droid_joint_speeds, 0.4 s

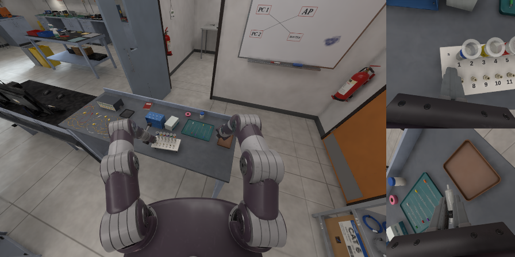R joints 2 50 31 68 -1 0 -127, 627 -209 118, 51 -2 -86, -70 -59 -41, 15. L joints 18 70 8 70 53 21 88, 608 296 69, 38 -18 -90, -44 -90 0, 0. Torso joints 868. Base. Camera 19 -1 881, 66 0 -75, 0 -100 0

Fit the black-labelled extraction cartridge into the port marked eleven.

[-0.28, -0.13, -0.15, 0.48, -0.62, -0.37, 1.51, 1.00, 0.00, 0.00, 0.00, 0.00, 0.00, 0.00, 0.00, 1.00, 0.000, 0.000, 0.000, 0.000]
